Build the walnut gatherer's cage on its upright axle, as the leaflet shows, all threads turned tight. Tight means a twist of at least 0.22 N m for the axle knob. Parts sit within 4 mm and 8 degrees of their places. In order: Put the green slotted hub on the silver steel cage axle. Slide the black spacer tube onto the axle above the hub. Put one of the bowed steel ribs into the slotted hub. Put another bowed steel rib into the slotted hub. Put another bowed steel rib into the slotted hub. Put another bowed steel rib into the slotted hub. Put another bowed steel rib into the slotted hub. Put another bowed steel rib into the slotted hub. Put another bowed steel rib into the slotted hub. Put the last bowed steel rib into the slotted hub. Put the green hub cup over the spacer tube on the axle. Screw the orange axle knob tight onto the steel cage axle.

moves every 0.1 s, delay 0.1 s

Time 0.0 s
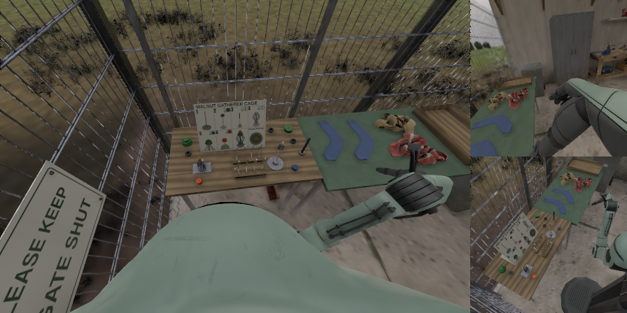C556 R639625315525574563595495468115t519487648i527625649m505626650r484626645e544652264

hold
Rm500498500
Ri497500500m500477498r500488501
Ri495500500m501448482r500451492
Ri493500499m502437455r502430465
Rm502455450r503442438
Rm502482466r503475446
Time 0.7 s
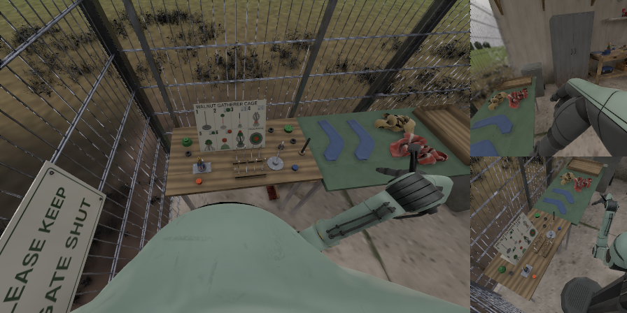C556 R639625315525574563595495468083t519487647i520622650m507557608r486553609e544652264

Rr501496472
Rm500499493r500500492
Rm500500494
Rm500500496 B501500497
B505500488
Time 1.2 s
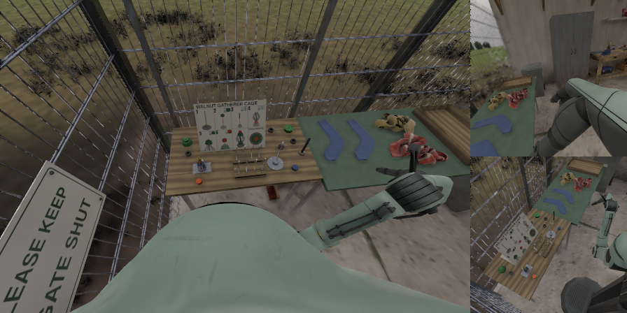C556 R639625315525574563595495468081t520487647i520621650m508553590r487548580e544652264

B511500476
B516500465
R501501501 B520499456
B523499448
B525499444
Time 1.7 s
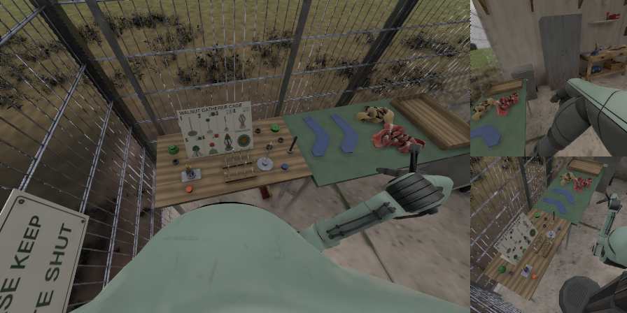C556 R640625315525574563595495468081t520487647i520621650m508553590r487548580e544652264

B527499441
B527498439
R500500500 B527498440
B525499446
B522499453
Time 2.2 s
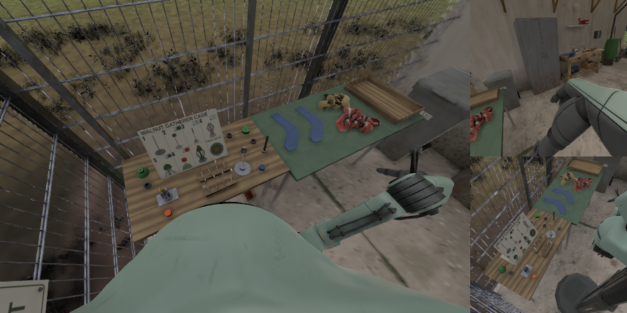C556 R640625314525574563595495468081t520487647i520621650m508553590r487548580e544652263

B518499459
R499499500 B514499468
B509500480
B504500491
R499500500
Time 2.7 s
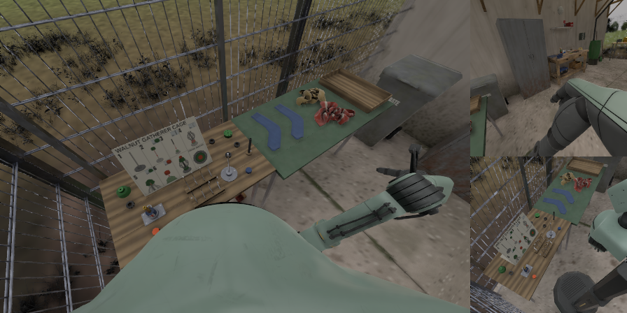C556 R640625315525574563595495468081t520487647i520621650m508553590r487548580e544652263

hold
hold
hold
R492504508500498500500t500501500i500499500
R482508516500496500500t500504501i500496500
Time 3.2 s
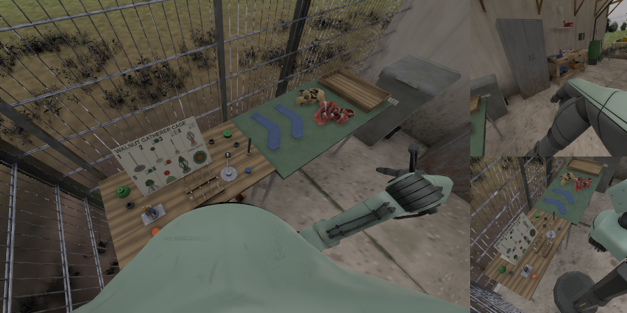C556 R638626316524574563595495470079t520487648i520619650m508553590r487548580e542653264

R472511524500495500500t500507501i500494500
R466513530501494501500t500509501i500495499
R463516533501493501500t500510500i500498498
R463516534500493501500t500511500i500499498
R463516534500493501500t500510500
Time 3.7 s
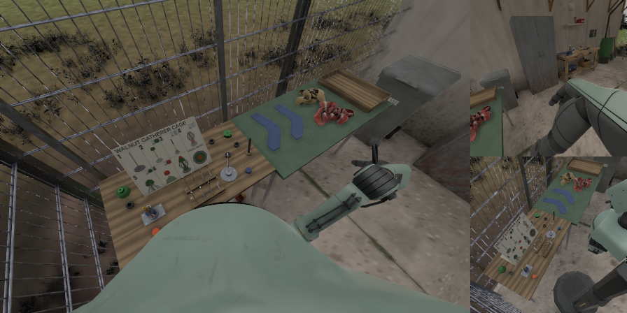C556 R620633333516574565598496480060t520501649i520609650m508553590r487548580e530657266

R463515534501493501500t500504500i500497500
R462515534501493500500t500503500
R462515533500494500500i500496500
R462515533501494501500t500503500i500498500
R462516533501494501500t500511500i500490500m500500497r500501497
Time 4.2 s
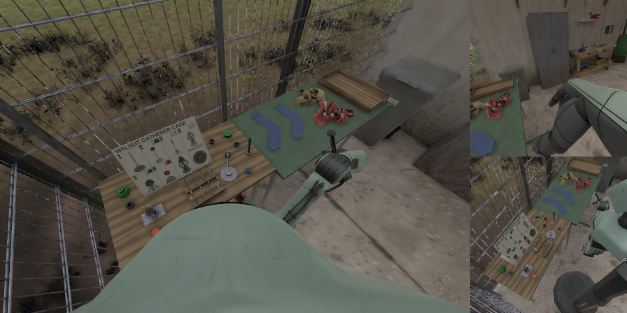C556 R598642352508573567600497492052t520508649i520605650m508553590r487548580e518661266

R462515534500494501500t499500500i500499500m500499500r500500499
R462515534500494501500t500497500m500500501r500500501
R462514534501495501500
R462515533501495501500r500500501
R462515533501495500500
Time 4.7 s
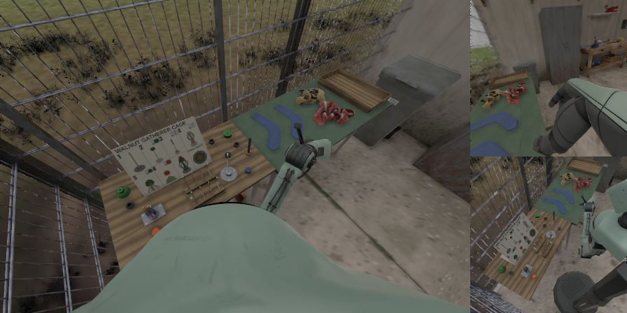C556 R577650371500573568600498502051t520508649i520604650m508553590r487548580e511662267

R462514533500495500500
R462514534500495501500
R462514534500496501500
R462514534501496501500
R461514533501496501500
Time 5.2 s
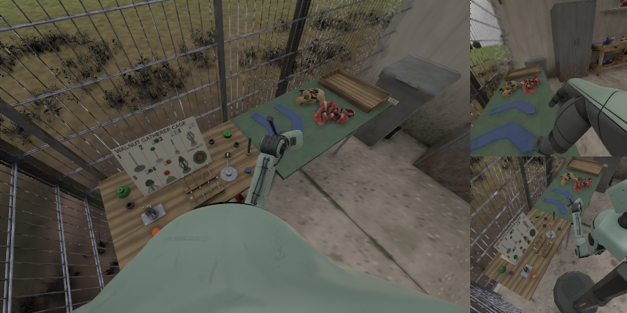C556 R555658390494573568600499510051t520508649i520604650m508553590r487548580e506661272

R461514533500496500500
R462514533500496500500
R462514534501496501500
R461514533501496501500
R461514533500496500500
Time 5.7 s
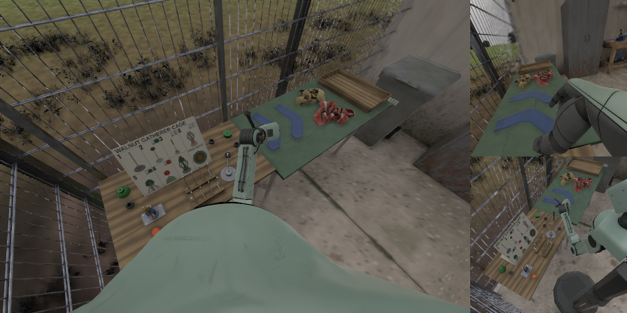C556 R533667408489572568599499517051t520508649i520604650m508553590r487548580e501658281

R462514533500496500500
R462514533500496501500
R462514533501497501500
R462514534501497501500
R461514534500496501500
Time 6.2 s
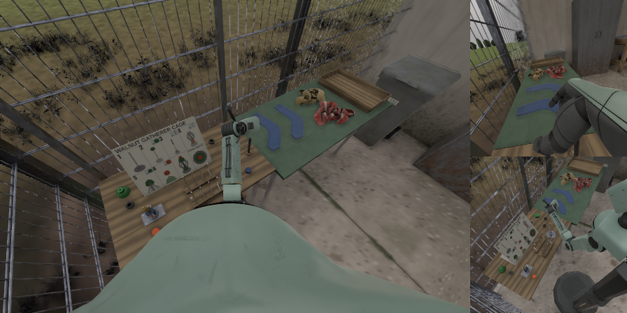C556 R511675427484572567597500523051t520508649i520604650m508553590r487548580e495652294

R462515533500496500500
R463516532500497500500
R466516529
R471516525500498500500
R480516517
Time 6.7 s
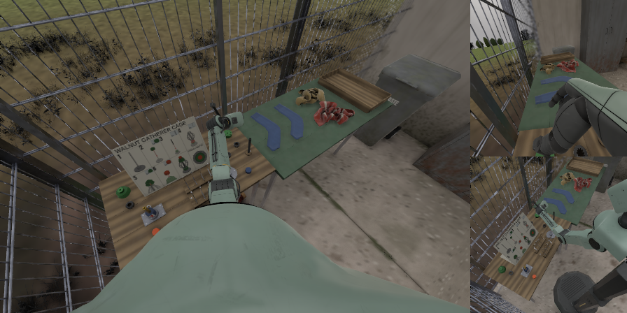C556 R491684444481572566596500528051t520508649i520604650m508553590r487548580e487641310

R490515509
R497510503
hold
hold
hold
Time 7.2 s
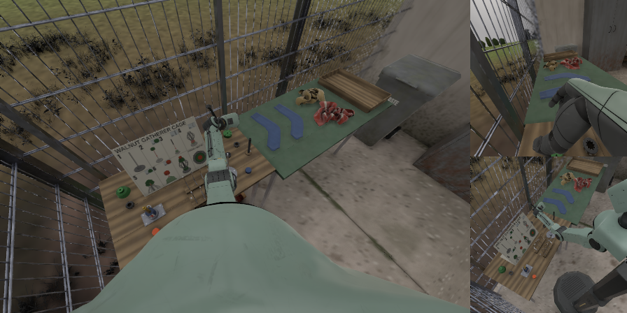C556 R489688447480572566596500529051t520508649i520604650m508553590r487548580e486638313

hold
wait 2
R500501500
R500507500e500508500
R500516500e500517499
R500523500e500522500
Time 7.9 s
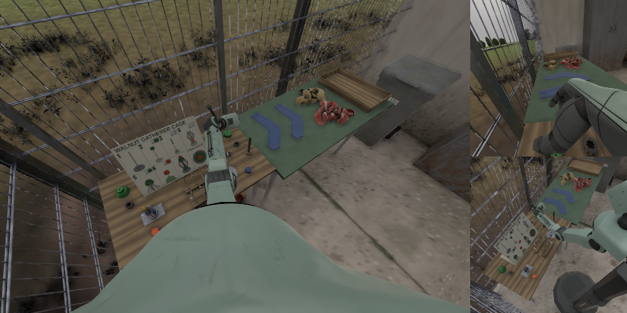C556 R489689447480572566596500529051t520508649i520604650m508553590r487548580e486638313

R500525500e500521500
R500524500e500520500
R500522500e500520500
R500519500e500521500
R500514500e500522498
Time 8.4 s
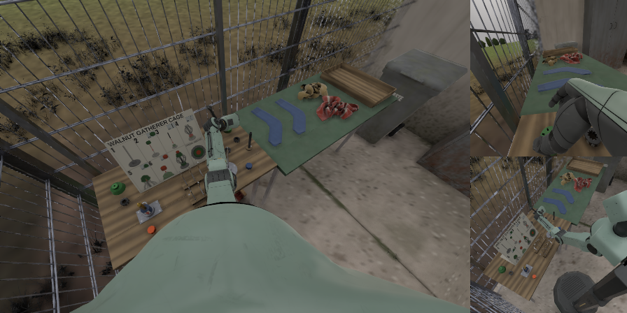C556 R489690447480572566596500529051t520508649i520604650m508553590r487548580e486638313

hold
hold
R500499500
hold
hold
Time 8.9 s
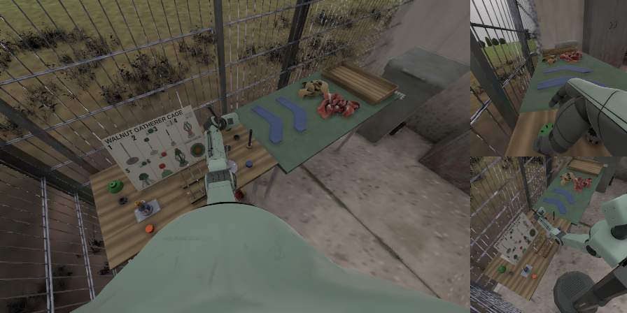C556 R489688447480572566596500529051t520508649i520604650m508553590r487548580e486638313

R497508496501500501500t500502500
R494517492t500505500i500497500
R496526493
R498529498t500504500i500496500
R499526500t500504500i500496500
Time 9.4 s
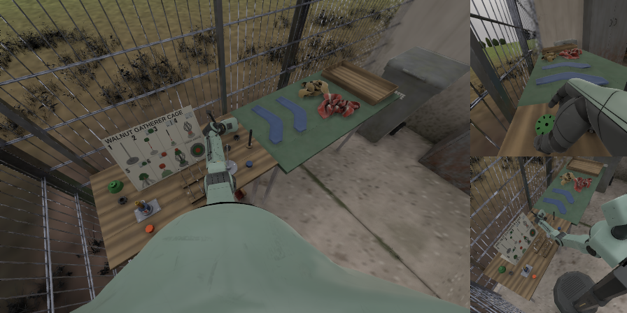C556 R487699445480572567596500529045t520513649i520601650m508553590r487548580e485638313

R500518500t500504500i500496500
R500510499t500504500i500496500
Rt499504500i499496500
hold
Rt499504500i499496500
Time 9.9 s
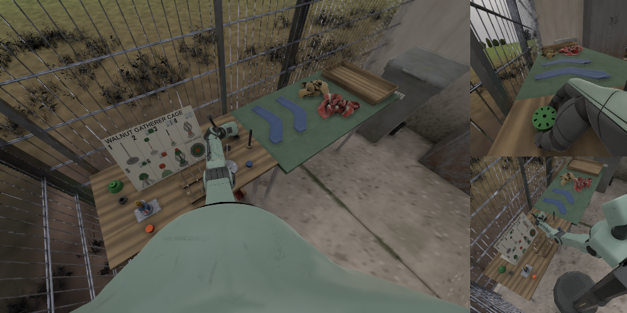C556 R487703445480571567596500529038t520518649i520597650m508553590r487548580e485636315

Rt499504500i500495500
Rt499504500
Rt499504500i500495500
R500499500t499503499i500496499e500496501
R501493500t500513498i501486498m500500497r500500497e500490501
R501485500t501522496i502478496m500499496r500500496e500483501
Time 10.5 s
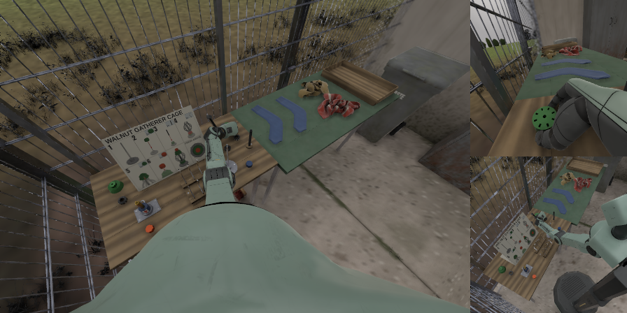C556 R487703444480572567596500529034t520520649i520593650m508553590r487548580e485635315

R500478499t502526495i503475495e500479500
R500473499t502527494i503474494m500500496r500500496e500479498
R500472500m500500496e500481498
R500475500m500500496r500500497e500481499
R500479500i504474495m500500496r500501497e500479500
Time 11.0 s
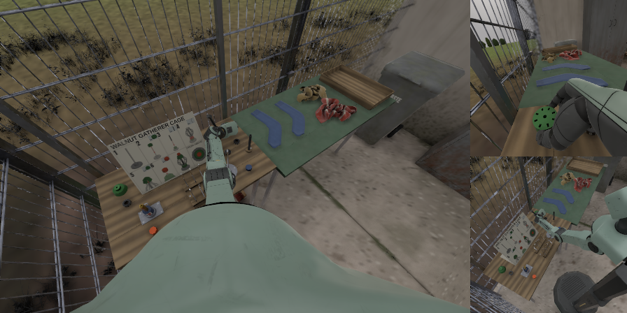C556 R487702444480572567596500528031t520522649i519592650m508552583r487548574e485636314

R500479500e500478501
R500479500m500500496r500501497e499478501
R500478500e500479500
R500479500m500501497r500501497e500479500
R500479500e500479500
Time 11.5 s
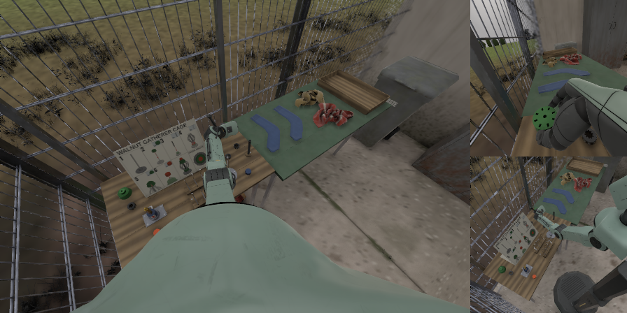C556 R487702444480572567596500529031t520522649i520592650m508552577r487550569e485636314

R500479500e500479500
R500480499m500501499r500501499e499479500
R500482499e499477502
R500488500e499478504
R500494500
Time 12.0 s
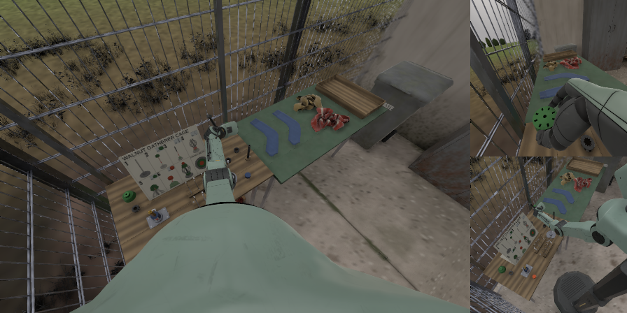C556 R487703444480571567596500529032t520522649i520592650m508554576r486551567e485635315

R500499500
hold
hold
hold
R501489497500499500500
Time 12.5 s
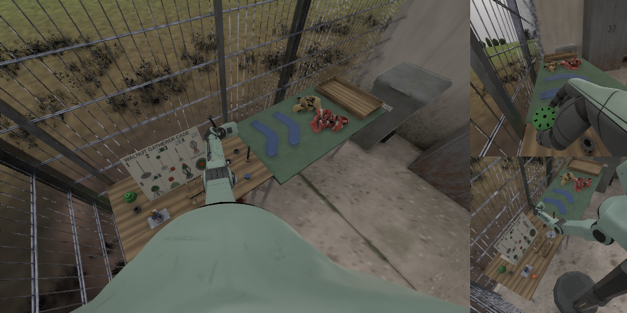C556 R487704444480572567596500529032t520522649i520592650m508554575r486551567e485636315

R502481494500496500500
R502482488500493500500
R503487483500491500500
R503490481501490500500
R503490480501490500500
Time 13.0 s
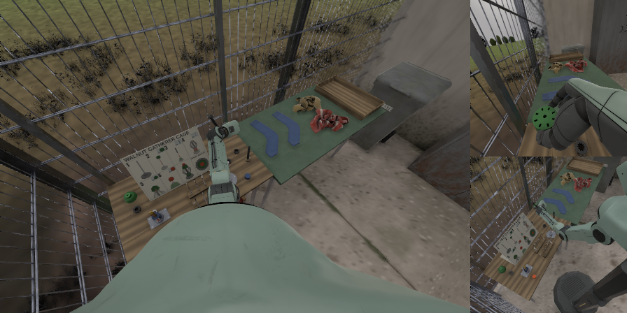C556 R488695437471572563591500541032t520522649i520592650m508554575r486551567e490648301

R503489473500490500500
R503488465500491500500
R503488459501492501500
R503488455501492501500
R503488452500493500500
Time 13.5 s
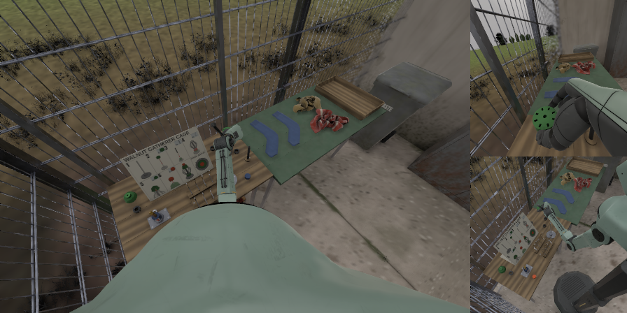C556 R489689417461571558583500556032t520522649i520592650m508554575r486551567e495659279

R504488451500493500500
R504489451500493500500
R504490451500493500500
R504490451500493501500
R503490451500492501500
